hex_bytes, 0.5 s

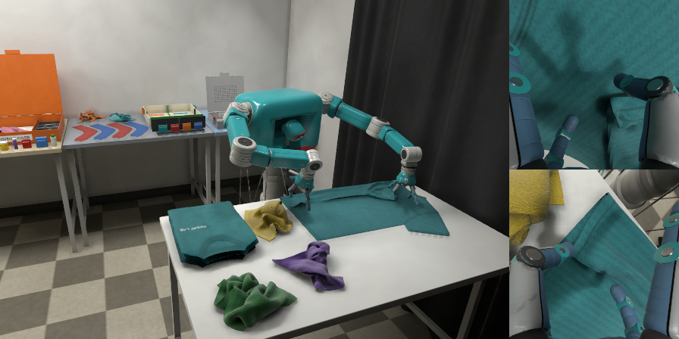R 220 740 1499, -15 91 39, 93 -1 37, 60, tips 0 -37 123, 92 0 112, 0 37 123, -96 0 109. L 711 772 1558, 0 100 0, -93 0 -36, 60, tips 0 37 123, 95 0 110, 0 -36 123, -96 0 109. Base. Camera 1615, 1 39 92, 100 -3 0

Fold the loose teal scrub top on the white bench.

6D87F17078114457FB8508008008007F180080D80080080080080080085081D6E4800800800858800800800800800800800800800800800800800800800
